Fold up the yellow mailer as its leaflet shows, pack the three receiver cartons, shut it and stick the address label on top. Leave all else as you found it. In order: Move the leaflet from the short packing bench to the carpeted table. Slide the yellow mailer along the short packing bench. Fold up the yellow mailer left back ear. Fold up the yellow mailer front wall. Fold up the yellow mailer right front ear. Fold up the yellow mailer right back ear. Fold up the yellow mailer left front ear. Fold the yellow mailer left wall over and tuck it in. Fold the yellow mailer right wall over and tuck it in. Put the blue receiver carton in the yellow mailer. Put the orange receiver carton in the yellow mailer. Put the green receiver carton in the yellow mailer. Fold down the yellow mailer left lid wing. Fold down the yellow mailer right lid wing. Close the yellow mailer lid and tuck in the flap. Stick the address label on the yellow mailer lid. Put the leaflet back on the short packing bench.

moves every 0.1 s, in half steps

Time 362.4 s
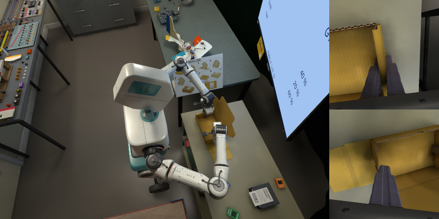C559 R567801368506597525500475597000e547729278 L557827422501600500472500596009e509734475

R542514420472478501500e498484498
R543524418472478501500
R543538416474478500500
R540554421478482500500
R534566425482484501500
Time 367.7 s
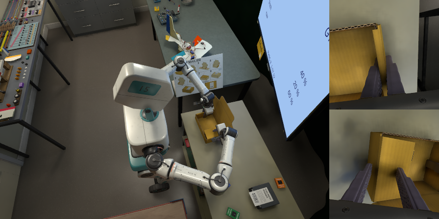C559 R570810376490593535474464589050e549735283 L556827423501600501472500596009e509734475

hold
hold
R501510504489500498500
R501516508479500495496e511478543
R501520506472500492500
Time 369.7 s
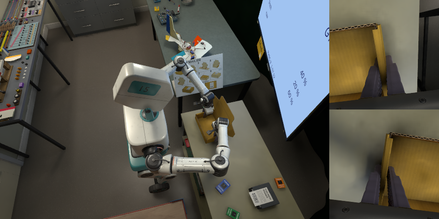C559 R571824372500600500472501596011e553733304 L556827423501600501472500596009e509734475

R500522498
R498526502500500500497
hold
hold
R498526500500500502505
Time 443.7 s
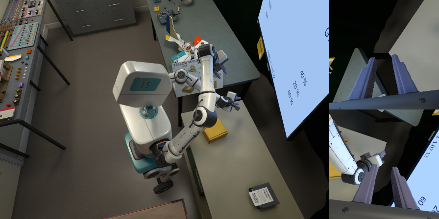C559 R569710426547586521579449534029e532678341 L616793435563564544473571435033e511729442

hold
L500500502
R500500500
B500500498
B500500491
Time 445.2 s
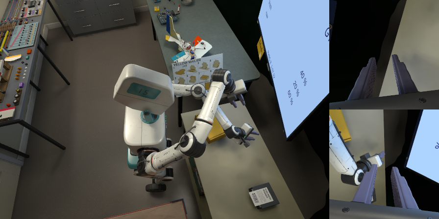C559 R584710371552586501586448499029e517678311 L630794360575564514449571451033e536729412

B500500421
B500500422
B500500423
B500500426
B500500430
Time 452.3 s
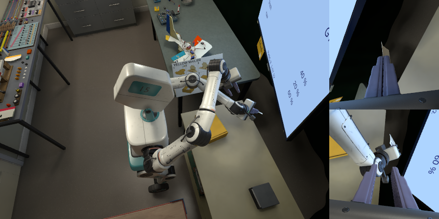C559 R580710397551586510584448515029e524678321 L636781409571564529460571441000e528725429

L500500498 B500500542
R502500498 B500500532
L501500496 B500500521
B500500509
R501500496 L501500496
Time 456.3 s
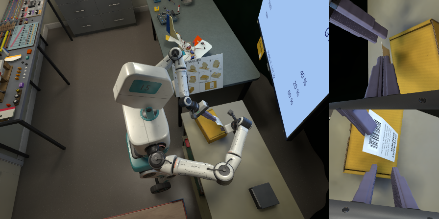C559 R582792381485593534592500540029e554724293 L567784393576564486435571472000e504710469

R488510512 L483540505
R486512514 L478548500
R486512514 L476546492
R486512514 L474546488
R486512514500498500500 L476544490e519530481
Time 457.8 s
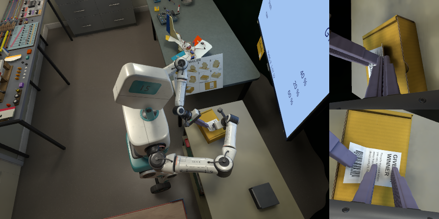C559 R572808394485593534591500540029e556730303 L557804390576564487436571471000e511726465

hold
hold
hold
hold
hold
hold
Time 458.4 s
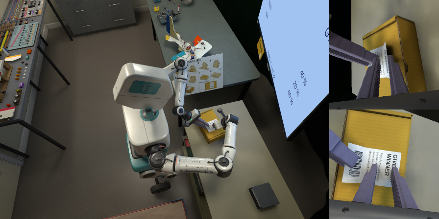C559 R572808395486593535592499540029e556730303 L557804390576564487436571471016e511726465

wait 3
L504500501
hold
L504502501
L502502502
hold
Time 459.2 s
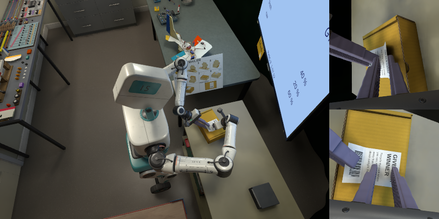C559 R572808395486593535592499540029e556730303 L557804390576564487436571471016e511726465

L498498500498500502500
L486486498494500513500
L469470499490500524500
L462458500488500528500e466438528
R498514498 L458452505488500528500e457436535
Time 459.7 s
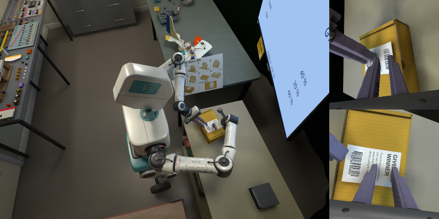C559 R572808395486593535592499540029e556730303 L551798390566573483426559467016e506718470

R498498498 L459448509486500529500e446442541
R491484497 L460452513488500526500e444452540
R461480482 L475468508492500515500e463470524
R434492468 L490488502
R449516476
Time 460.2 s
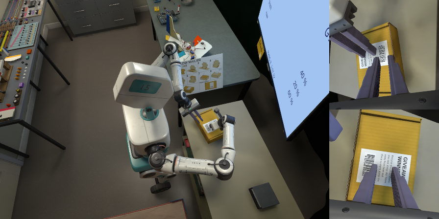C559 R564806391486593534592499540029e555727297 L543788392552582477417542463016e496708477

R482532491
R498526500
R500512500
R500496500
R497480505
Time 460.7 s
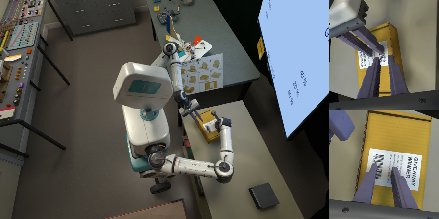C559 R562809390486593534592499540029e555728296 L543789392552582477417543463016e496708477

R487478531
R476492553
R482518541
R494532515
R500526500
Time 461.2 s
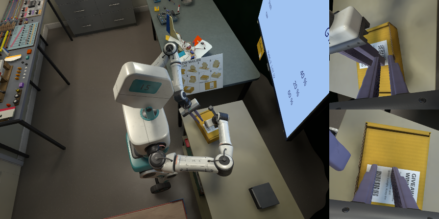C559 R559809398485593534591500540029e556728303 L543788392552582477417543463016e496708477

R500512498
R500496498
R506480499
R537478516500500502500
R563492528
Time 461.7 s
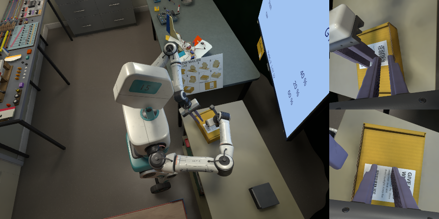C559 R562806399485593534592500540029e556728304 L543789392552582477417543463016e496708477

R548518522
R518532509
R500526500
hold
hold
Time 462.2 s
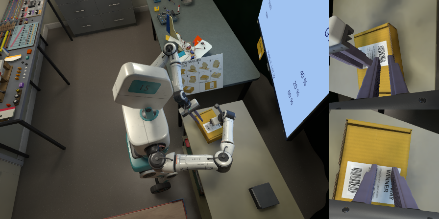C559 R568808402485592535592499540029e557731308 L543788392553582477417543463016e496708477

hold
hold
R498480498498502502504e498478500 L504492546494488503507
R493446497496506503518e495458495 L505484590488476504514
R486438498496518501500e494454487 L501478607484472503500
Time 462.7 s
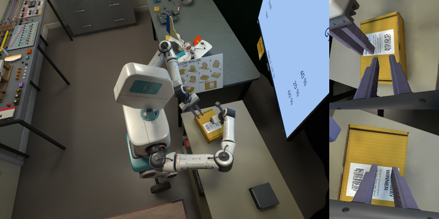C559 R568801402486593534593500537039e556727308 L544786405554582478421539452030e487709485

R478460491496528501532 L499478606484472503516
R478484487496534503500 L501480603487472504500
R477496485494536503513 L501482605489470506505e402524543
R476500488494538503500 L503480607487470504500e406526530
R476500488494538503511 L503480607487470504504
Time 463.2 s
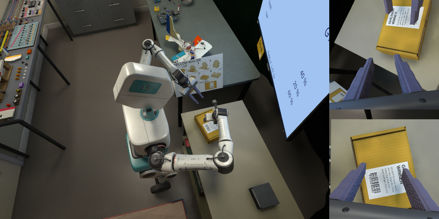C559 R561798399496594533600503504084e555717304 L544780433556581482437527427046e458717500

R476502488494536503500 L501482605487470504500
R476502488494536503507 L503480605488472504503
R476500488494538503500 L503480605488472504500
R476500488494538503508 L503480605487470504504
R476502488494536501500 L501480607487470504500
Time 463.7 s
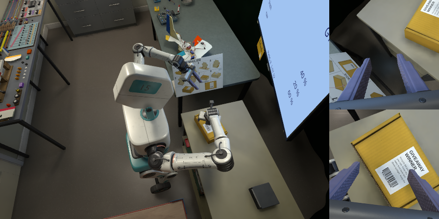C559 R554798395505596528595504469100e552710305 L545775462557581486459514410054e440727503

R475502486494536501508 L501480607487470504504
R475500486494538503500 L501480605487470504500
R475500486494538503505 L503482605488470504500
R476502488494536503500 L503480605488472504500
R476500488494536503500 L501480605487472504500
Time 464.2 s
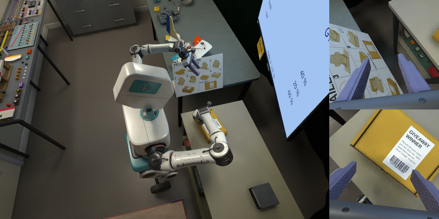C559 R548798392512597521579504438114e550703309 L546769491557582491484500401058e434730502

R475500486494536503500 L501480605486470502500e502490498
R475500486494536503500 L501480605488470502503
R473502486494538503500 L503478605488470504500
R476506488494538501503 L503482605487470504500
R478518487494536501500e489486534 L503480605488470504500
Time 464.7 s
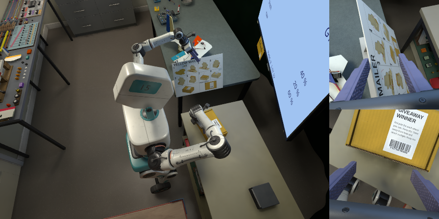C559 R541799388516598511552501415114e547698316 L547764520556583495512486402061e438726502

R478534489496530503500e494496535 L500482597488474504500
R485560494498520502500 L502488561494484501500
R493580497498510500500 L502496522
R498558498 L500500502502498500500
L500500500
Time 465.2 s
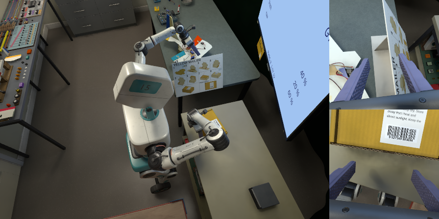C559 R538814387516598507541500409117e548702326 L547762530555583497522483404061e443723502

hold
hold
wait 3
L498500498
hold
hold
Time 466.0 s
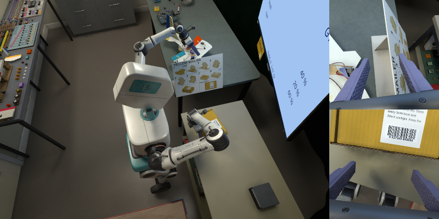C559 R538813387516598507541500409117e548702326 L546762530555583498522483404061e443724502

hold
R507514503 L507516491489500498496
R513526504 L511532482481500495491
R519528507 L511542478477500496500
R522524509 L508542476477500496485
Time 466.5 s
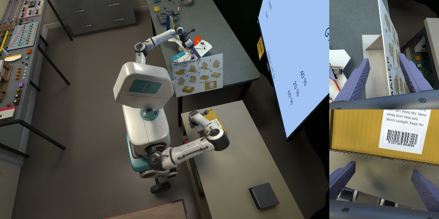C559 R541818388516599507541500409117e549705327 L548769526557581486521469407053e443725503

R524516510 L506542475479502495500
R531506513500502500500 L506544477479500493494
R542502523500510500500 L506544477477500494500
R552500534500516500500 L505540479479500495460
R557500537500518500500 L504524487488500498500
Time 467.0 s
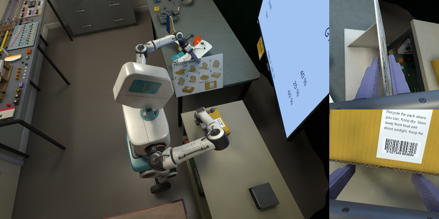C559 R552820394516599505533499406117e550710329 L550780520561574471519451415008e443729503

R560500535502518500500 L501508494496500499500
R564500530502514500500
R567500523502508498500
R566500522502504498500
R568500519
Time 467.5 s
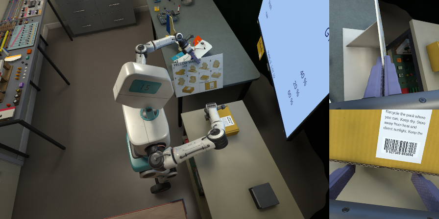C559 R570820401516599504524500403117e551717332 L550780520561573470519450415003e443730503

R568500517
R561500516
R538500510
R515500504
hold
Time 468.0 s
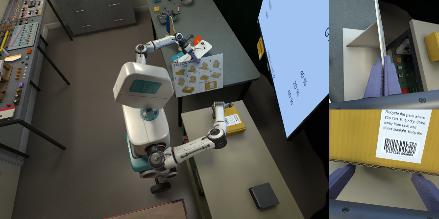C559 R580820404517599504524500403117e552723335 L550780520561573470519450415003e443730503

R500500500
hold
hold
R485478492e497472492 L502458500
R473458482 L502414500
R479450459 L501392494500502498500e512470498
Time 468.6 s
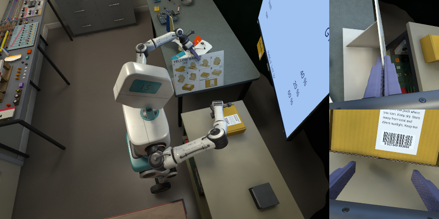C559 R577814401517598504524500403117e551717332 L550769520560574470519451415003e444728503

R494456436 L498402488500502498500e503470495
R507460420 L499420472500506498500
R514460411 L496438454500512498500
R519458406 L496452428498520498500
R523458407 L495460408498526498500
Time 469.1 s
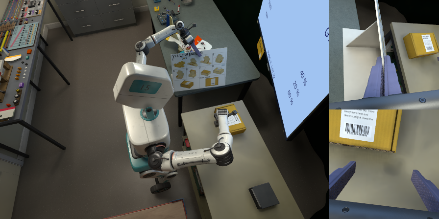C559 R580802378517598505524501403117e551707310 L549751507556574463509451414003e445722502

R530460410 L494464400498528498500
R534460413 L492466400498528498500
R539460415e480486428 L492466400498528500500
R541460414 L494468400500528500500
R543460414 L497476397500528500500e517480495
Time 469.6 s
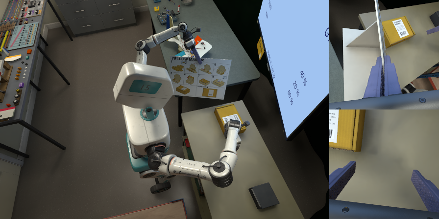C559 R589791354517598505524501403117e547703288 L547742480545574450486451414003e447720502

R543460414 L503484396498530498500e523480494
R543458416e480512442 L507492397498530500500e534482494
R543460418e485522448 L509498397498530500500e541482491
R550462421 L511500397498530500500e545478489
R556462422 L509500397500530500500
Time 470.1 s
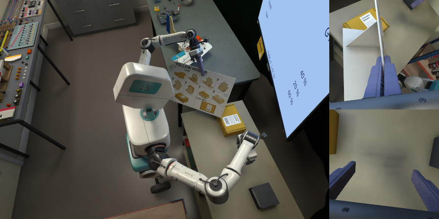C559 R602780331517599505524501403117e541707273 L549741451529574439462450422003e457714499

R561460427 L510500399500530500500
R563462429 L510500399498530500500
R565462428 L510500399498530500500
R558464434 L510500399498530500500
R536478460 L512502401500528500500e569482464
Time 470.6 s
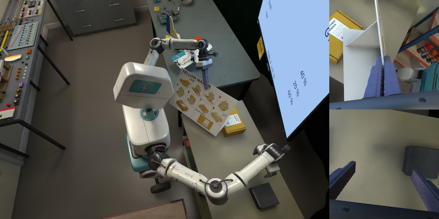C559 R618770313516599505524501403117e541708272 L551742423510574433441450436003e474710493

L512504401500528500500e570482458
R502500500 L517514404498528500500e577490451
R500500500 L521522407498528500500
L526530411500528500500
L526532411500528500500
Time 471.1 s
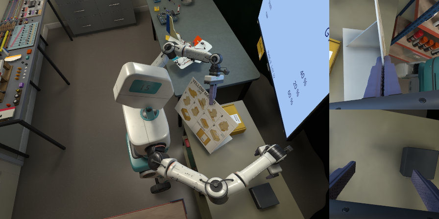C559 R619770312517599504524500403117e542708273 L557748397491574433426450455003e495708479

L528536412498526500500
L528536414498524500500
L527538419500524500500
L526540425500524500500
L518546448500516500500
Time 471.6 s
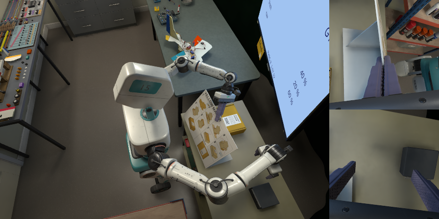C559 R619770312517598504524500403117e542708273 L564759375475574437417450474003e514715455

L508548474498506500500e516520475
L503528493
L500508500500500500500
hold
L498498500500500502500
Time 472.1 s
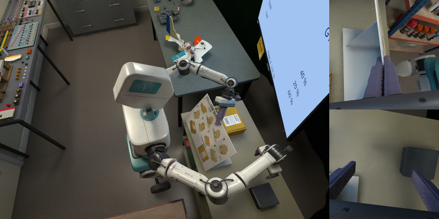C559 R619770312517599504524500403117e542708273 L564764373475574437417451476003e516718452

hold
L500500502
L502514498
L503528495
L502526498
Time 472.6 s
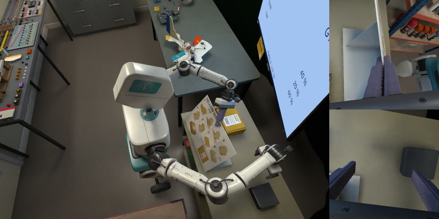C559 R619770312517599504524500403117e542708273 L565768372474574437417450476003e516719451

L500514500
L498506500
L500506500
hold
hold
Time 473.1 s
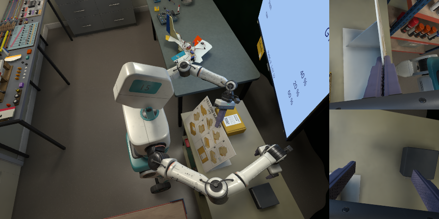C559 R619770312517599504524500403117e542708273 L565770372474573437417450476003e517721451

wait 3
L498498500
hold
L498498500
hold
hold
L500500500500500500540
L500500500500500500540
L500500500500500500540
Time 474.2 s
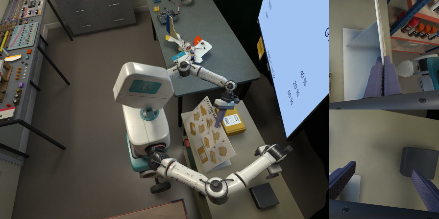C559 R619770312517599504524500403117e542708273 L565770372474574437417450476003e516721452

L500500500500500502540
L500500500500500502529
L500500500500500500500
hold
hold
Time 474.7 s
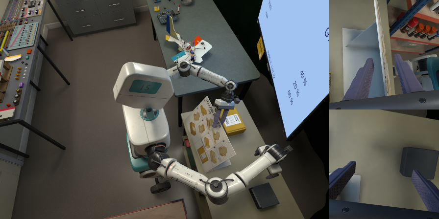C559 R619770312517599504524500403117e542708273 L565770372474573437417450476044e517721451

hold
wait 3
L509484503503500493504
L524456508505500483500
L532438509508500472513
L530440511511500468500
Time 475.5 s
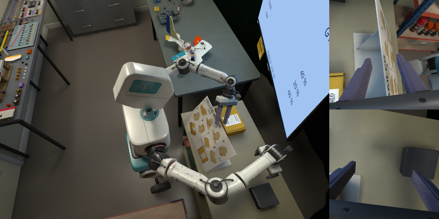C559 R619770312517599504524500403117e542708273 L570760374486579441410464474057e515715451

L520438513509500470525
L505430519508500474500
L490424528505500481524
L477422532502500489500
L476442526501500496500e473466519
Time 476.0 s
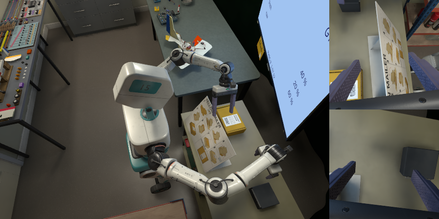C559 R618770312517599504524500403117e542708273 L569741381501583445406483472100e507702457

L488474512
hold
hold
L500500498
hold
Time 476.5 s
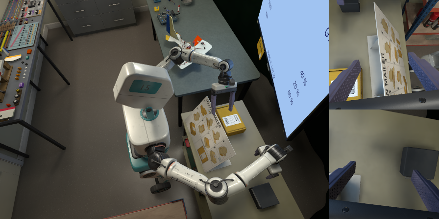C559 R618770312517599504524500403117e542708273 L568739381501584445406483472100e506700458

hold
hold
hold
hold
hold
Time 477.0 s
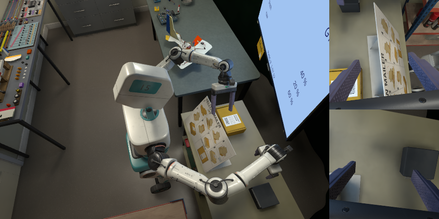C559 R618770312517599504524500403117e542708273 L568739381501584445406483472100e506700458

hold
hold
hold
hold
hold
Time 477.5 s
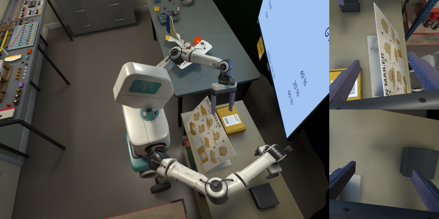C559 R619770312517599504524500403117e542708273 L568739381501584445406483472100e506700458

done
